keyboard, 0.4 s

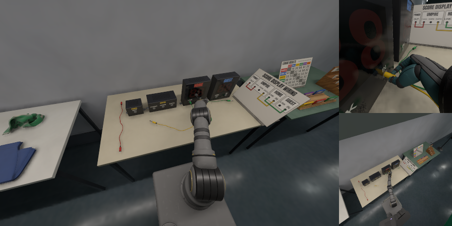R 288 708 754, -21 71 67, 95 0 30, 0, tips 12 31 104, 14 49 105, 6 38 53. Base. Head -14 49. Camera 758, 0 76 65, 100 0 0

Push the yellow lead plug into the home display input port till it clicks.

> z2 thumb -5 -32 17 index -5 30 17
